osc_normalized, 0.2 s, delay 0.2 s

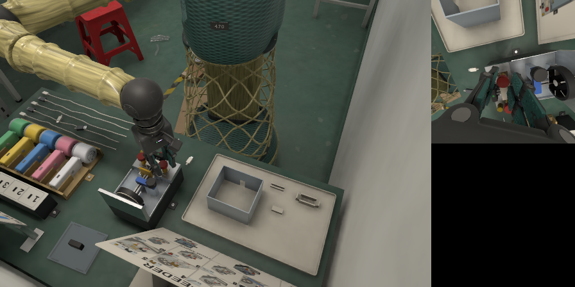R 708 -79 129, 0 0 -100, 72 -69 0, 29. Base. Camera 1140 167 815, -59 -13 -79, -17 98 -4

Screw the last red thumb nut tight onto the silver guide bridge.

[0.001, -0.002, 0.003, 0.002, -0.002, 0.606, 0.48, 0.000, 0.000, 0.000]
